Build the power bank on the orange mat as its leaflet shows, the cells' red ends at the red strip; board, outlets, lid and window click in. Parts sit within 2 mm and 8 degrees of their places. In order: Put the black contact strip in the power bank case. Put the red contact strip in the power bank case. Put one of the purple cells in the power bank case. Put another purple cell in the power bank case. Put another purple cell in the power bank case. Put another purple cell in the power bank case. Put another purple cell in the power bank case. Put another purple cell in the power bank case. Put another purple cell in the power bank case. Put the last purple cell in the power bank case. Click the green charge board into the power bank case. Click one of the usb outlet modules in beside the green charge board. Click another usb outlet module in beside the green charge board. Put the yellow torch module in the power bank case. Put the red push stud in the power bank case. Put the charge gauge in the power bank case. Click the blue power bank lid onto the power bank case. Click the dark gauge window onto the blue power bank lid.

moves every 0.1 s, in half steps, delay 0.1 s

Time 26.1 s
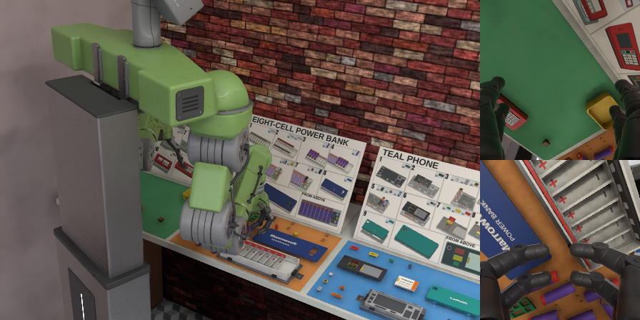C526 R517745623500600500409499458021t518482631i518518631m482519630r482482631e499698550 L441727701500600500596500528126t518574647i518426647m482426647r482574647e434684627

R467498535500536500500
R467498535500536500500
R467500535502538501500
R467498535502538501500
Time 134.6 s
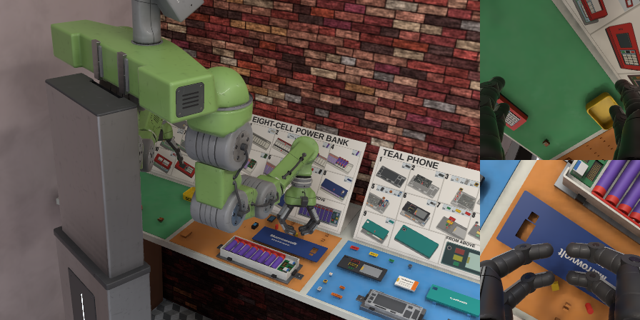C526 R554744624498596473401495489013t519486631i518514631m482514631r482486631e518683575 L441727701500600500596500528126t518574647i518426647m482426647r482574647e434685627

R506510529500484500500
R504506515501490498500
R502502505
hold
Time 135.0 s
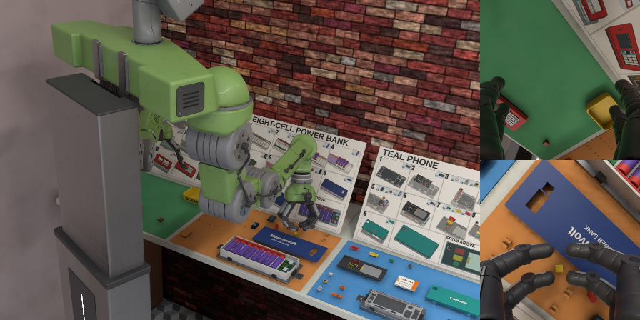C526 R556746630501596472402495479013t519486631i518514631m482514631r482486631e519682579 L441727701500600500596500528126t518574647i518426647m482426647r482574647e434685627

hold
hold
R500516496503498495500
R500530496503496490500
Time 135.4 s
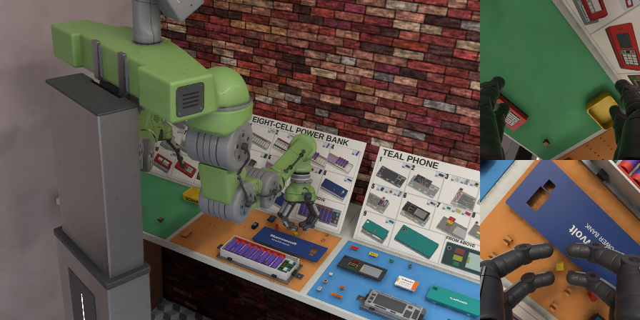C526 R556746630502596472402496479013t519486631i518514631m482514631r482486631e518683579 L441727701500600499596500528126t518574647i518426647m482426647r482574647e434685627

R498532495
R498522499
R499512497
R501504498
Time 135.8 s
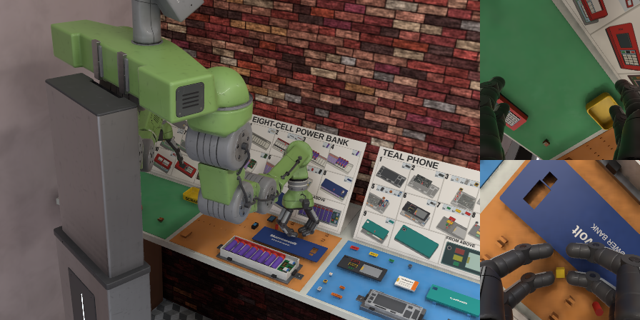C526 R556752630506596473403499477013t519486631i518514631m482514631r482486631e517685578 L441727701500600500596500528126t518574647i518426647m482426647r482574647e434685627

hold
Rt500503500i500497500m500497500r500503500
Rt500505500i500495500m500495500r500505500
Rt500505500i500495500m500495500r500506500
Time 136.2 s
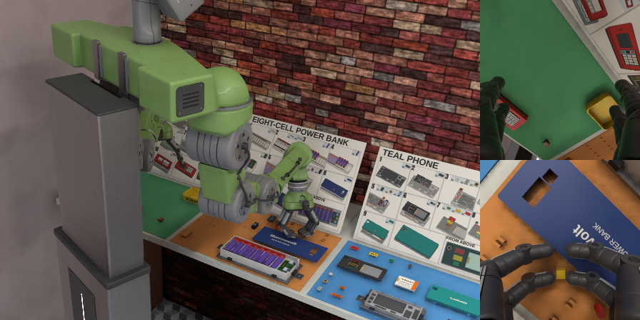C526 R556753630506596473403500477010t519487631i518513631m482513631r482487631e517686578 L441727701500600499596500528126t518574647i518426647m482426647r482574647e434685627

Rt500504500i500495500m500495500r500506500
Rt500504500i500495500m500500499r500500499
Rt500504500i500495500
Rt500499499i500499499m500497498r500503498
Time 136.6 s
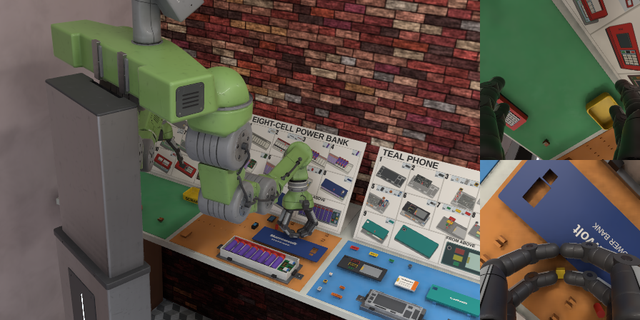C526 R556753630506596473403500477000t519493631i518507631m482512632r482489632e517686578 L441727701500600499596500528126t518574647i518426647m482426647r482574647e434685627

Rt500501498i500497497m500493497r500507497
Rt500500498i500498498m500494498r500506498
Rt500502498i500496498m500493497r500508497
Rt500501499i500498499m500495498r500505498
R500498496i500499499
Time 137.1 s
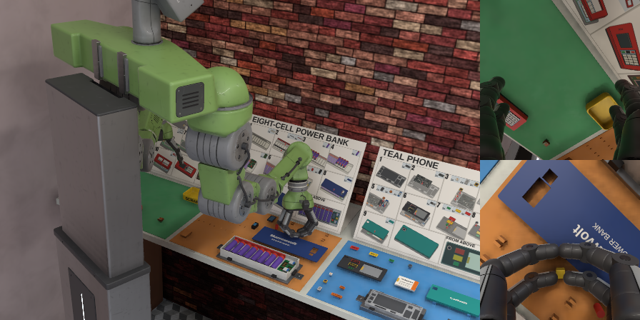C526 R556752630506596473403500477000t519493630i518506630m482511631r482489631e517686578 L441727701500600500596500528126t518574647i518426647m482426647r482574647e434685627

R498488490500504500500
R495476479500508500500
R491462455500518500500
R484456432500528500500
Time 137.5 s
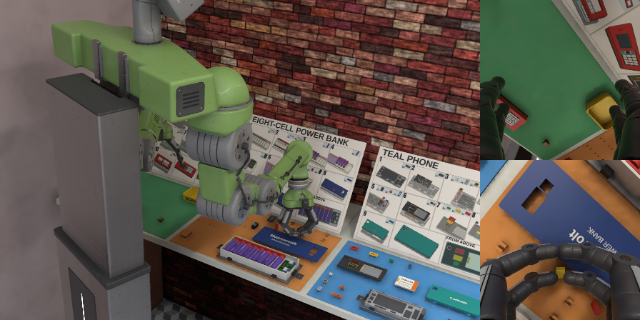C526 R555749628505596473402500481000t519493630i518506629m482511631r482490631e517685576 L441727701500600499596500528126t518574647i518426647m482426647r482574647e434685627

R481464421500534500500
R481478421497536501500
R482490424497536501500
R482496424497538501500
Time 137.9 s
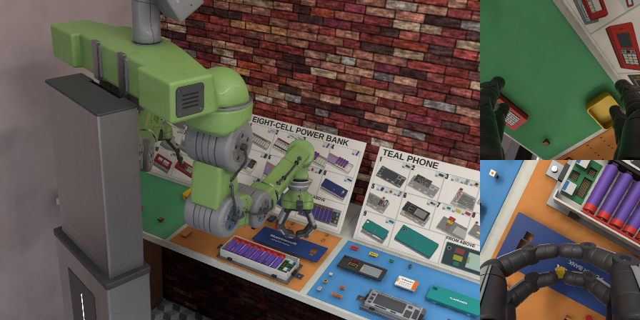C526 R551743611498596474400500508000t519493630i518506629m482511631r482490631e512687561 L441727701500600499596500529126t518574647i518426647m482426647r482574647e434685627

R482500424497538501500
R482502424497538501500
R483504422497536501500
R481508421499534502500
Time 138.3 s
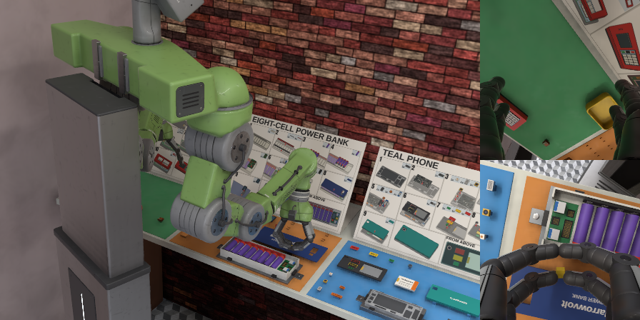C526 R547743595491596475406500533000t519493630i518506629m482511631r482489631e506689549 L441727701500600499596500528126t518574647i518426647m482426647r482574647e434685627

R483508434499530502500
R488508447497524501500
R491506464497516501500
R494506477497510501500
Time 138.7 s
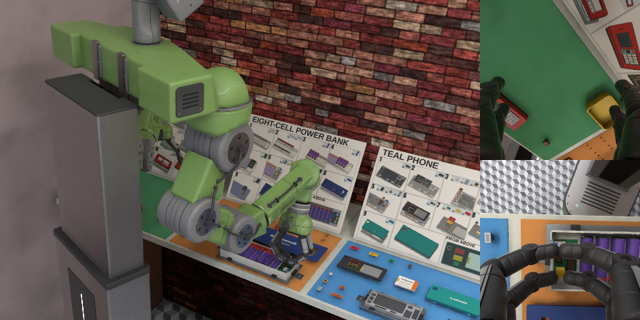C526 R544744585487596477413500548000t519493630i518506629m482511631r482489631e502690542 L441727701500600500596500529126t518574647i518426647m482426647r482574647e434685627

hold
R498502495
hold
hold
hold
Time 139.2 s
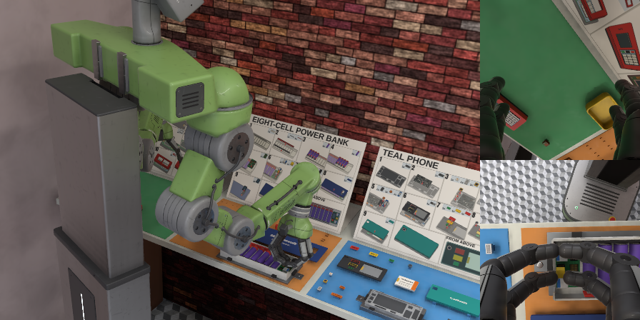C526 R543745583486596476414500551000t519493630i518506629m482511631r482489631e501690541 L441727701500600500596500528126t518574647i518426647m482426647r482574647e434685627

R499508497
R499516497
R499516497
R500512500503500499500e497504496
R500508500e497500496
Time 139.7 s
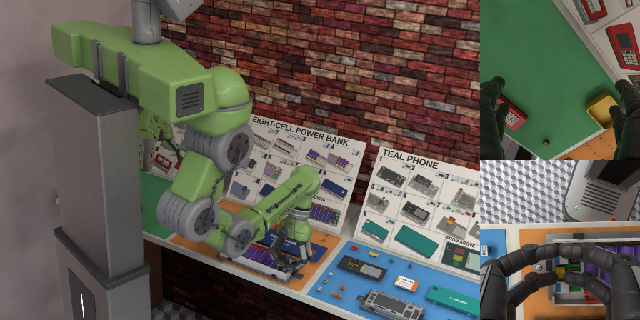C526 R543748583485596476414500551000t519493630i518506629m482511631r482489631e501692541 L441727701500600500596500528126t518574647i518426647m482426647r482574647e434685627

hold
hold
hold
hold
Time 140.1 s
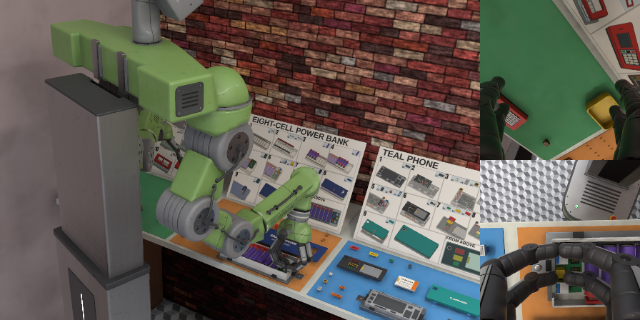C526 R544748583486596477414500551000t519493630i518506629m482511631r482489631e501692540 L441727701500600500596500529126t518574647i518426647m482426647r482574647e434684627

Rt500499500i500501500m500497498r500503498
Rt500496501i500505501m500501499r500499499
Rt500494501i500507501m500503499r500497499
R499500497t500495501i500507501m500503500r500496500
Rt500497500
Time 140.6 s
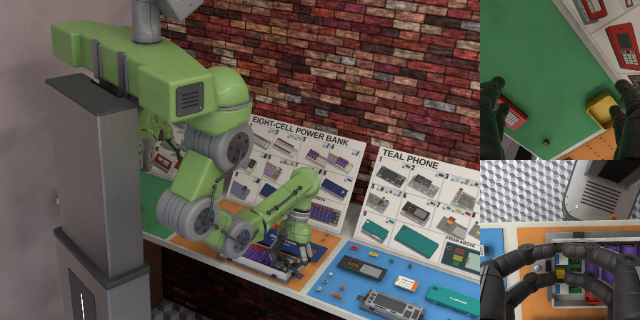C526 R543749583486596477414500551007t519488631i518511630m482512630r482488630e501692540 L441727701500600500596500528126t518574647i518426647m482426647r482574647e434684627

Ri500502500
hold
R500496500
R499482502
R498470513501500498500
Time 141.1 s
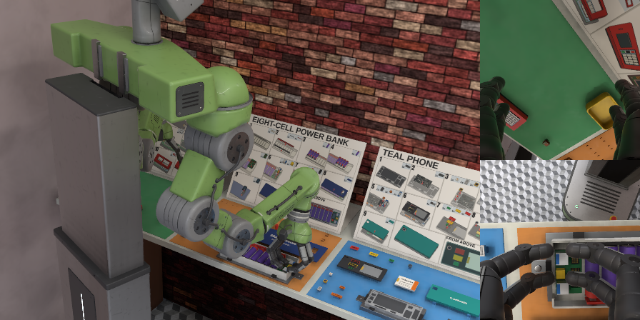C526 R543748583486596477414500551012t519486630i518514631m482514630r482486631e501692540 L441727701500600500596500528126t518574647i518426647m482426647r482574647e434684627

R498466544506500496500
R497472574512500493500
R497478597518500491500
R497486606519500489500
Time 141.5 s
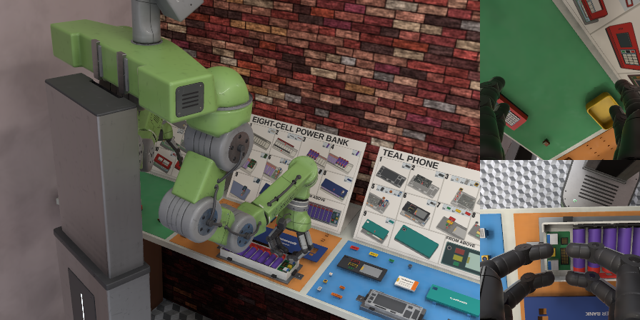C526 R543742594490598482414500551012t519486630i518514631m482514630r482485631e504691546 L441727701500600500596500528126t518574647i518426647m482426647r482574647e434684627

R497492610519500489500
R495496609521500490500
R495498609521502488500
R496502607521502488500
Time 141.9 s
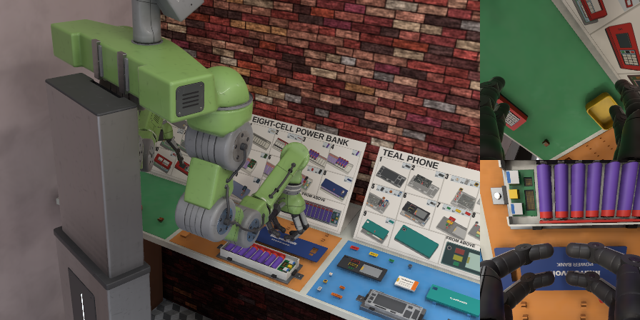C526 R543741618497600494414500551012t519486630i518514631m482514630r482485631e508695557 L441727701500600500596500528126t518574647i518426647m482426647r482574647e434684627

R496506603521500490500
R497512597520500492500
R499516580517500493500
R499516562514500494500
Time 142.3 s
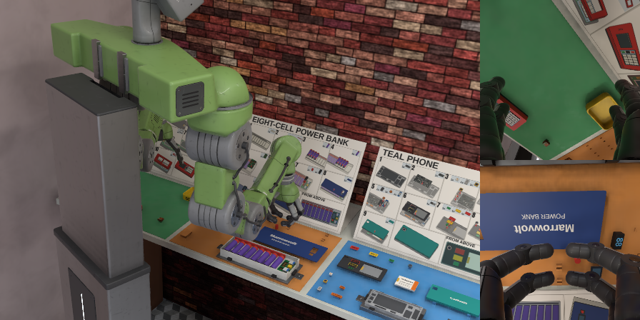C526 R543743637503600505414500551012t519486630i518514631m482514631r482485631e509696565 L441727701500600500596500528126t518574647i518426647m482426647r482574647e434684627

R498512539510500494500
R499508524
R500504509505500498500
Re499480497
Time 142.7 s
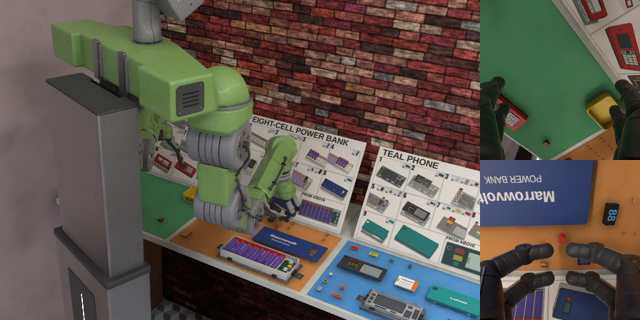C526 R542745647507599510414501551012t519486630i518514631m482514631r482485631e509696570 L441727701500600500596500528126t518574647i518426647m482426647r482574647e434684627

hold
R499498497
hold
R498502499
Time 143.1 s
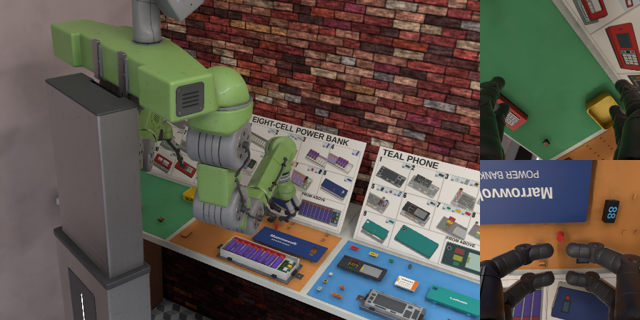C526 R542746647507599512414500551012t519486630i518514631m482514631r482485631e509696569 L441727701500600500596500528126t518574647i518426647m482426647r482574647e434684627

R499514497
R499526497
R501530498501502498500
R500524500
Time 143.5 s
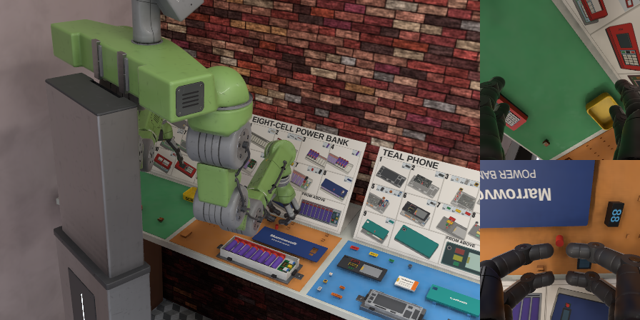C526 R542749647507599512414500551012t519486630i518514631m482514631r482485631e509697569 L441727701500600499596500528126t518574647i518426647m482426647r482574647e434684627

hold
R499502497
hold
Rt500503500i500497500m500497500r500503500
Rt500505500i500495500m500495500r500505500
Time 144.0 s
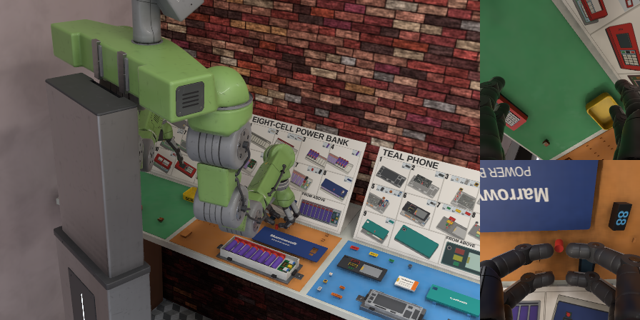C526 R542752648508599512414500552012t519486630i518514631m482514631r482485631e509698569 L441727701500600499596500528126t518574647i518426647m482426647r482574647e434684627

Rt500505500i500495500r500505500
Rt500504500i500495500m500495500r500505500
Rt500499500i500499500m500495500r500505500
Rm500495500r500505500
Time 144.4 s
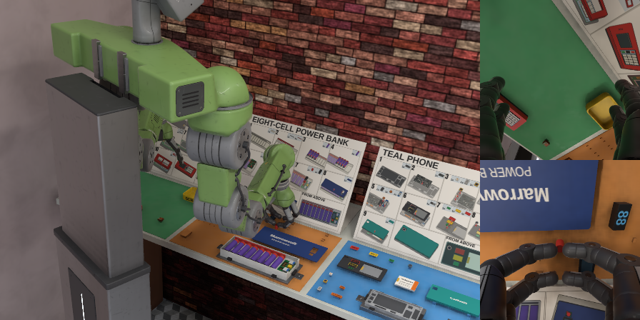C526 R542752648508599512414500552004t519490631i518511631m482508631r482491631e509698569 L441727701500600499596500528126t518574647i518426647m482426647r482574647e434684627

Rt500501498i500496497m500498498r500502498
Rt500504498i500494497m500497497r500504497
Ri500494497r500504496
Rt500505498i500492496m500495497r500505497
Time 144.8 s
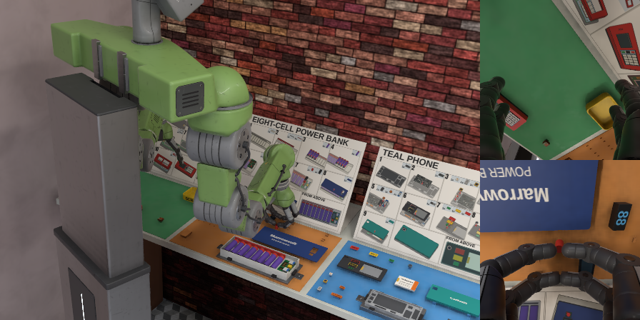C526 R542752648508599512414500552004t519490630i518510631m482506630r482493630e509698569 L441727701500600499596500528126t518574647i518426647m482426647r482574647e434684627

Rr500506497
Rt500506497i500490495m500494497r500506497
Rr500506496
R500498496
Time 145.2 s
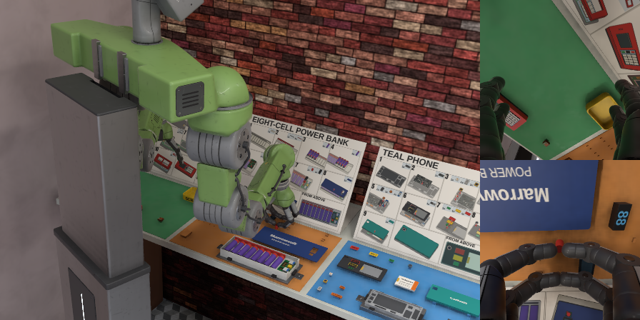C526 R542752648508599512414500552004t519490631i518510631m482506629r482494630e509698569 L441727701500600500596500528126t518574647i518426647m482426647r482574647e434684627

R500486487
R501472471
R499458444
R498456414
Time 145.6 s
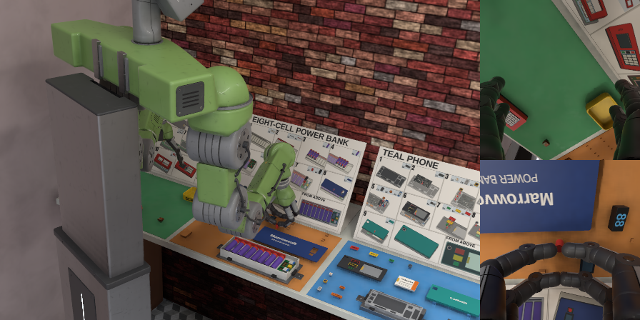C526 R542748644508599512414500552004t519490631i518510631m482506629r482494629e508698564 L441727701500600499596500528126t518574647i518426647m482426647r482574647e434684627

R499466393
R499480384
R498492381
R499498379
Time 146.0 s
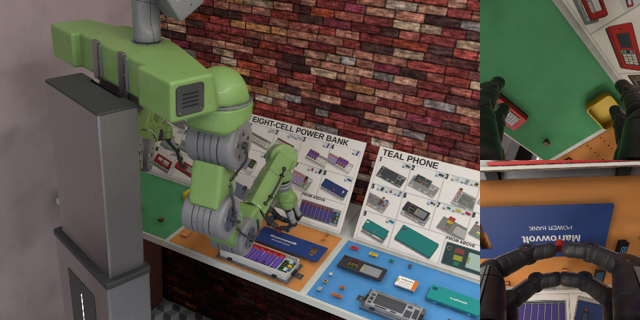C526 R542742623508599513414500552004t519490631i518510631m482506629r482494629e502701546 L441727701500600499596500528126t518574647i518426647m482426647r482574647e434684627

R499504384
R498508390
R499508406
R498508423
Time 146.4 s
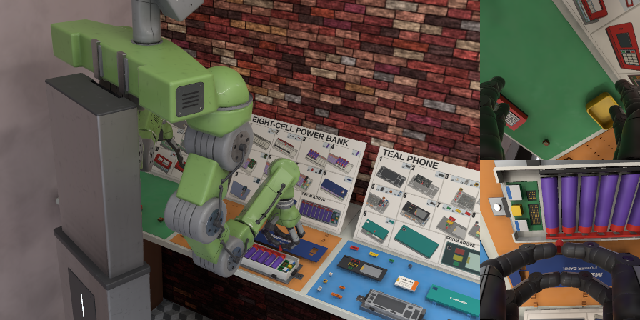C526 R542742600508599513414500552004t519490631i518510631m482506629r482494629e492702530 L441727701500600499596500528126t518574647i518426647m482426647r482574647e434684627

R497508447
R499506466
R502504483
hold
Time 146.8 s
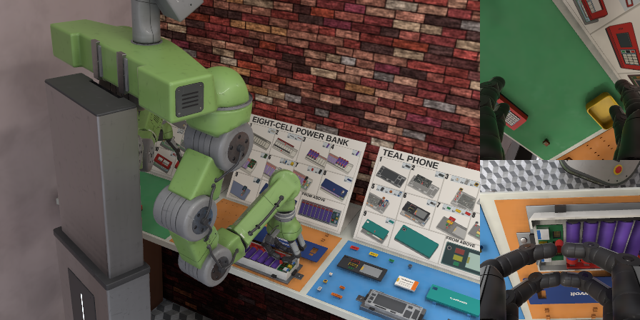C526 R542744591508599513414500551004t519490631i518510631m482506629r482494629e488701526 L441727701500600500596500528126t518574647i518426647m482426647r482574647e434684627

R499500497
hold
R498500499
R498508499498500499500
R498518499
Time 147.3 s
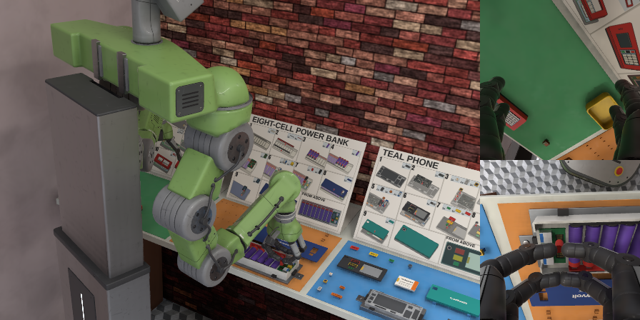C526 R542744590508599512414500552004t519490631i518510631m482506629r482494629e488702526 L441727701500600500596500528126t518574647i518426647m482426647r482574647e434684627

R498520499
R500516500
R501508498
hold
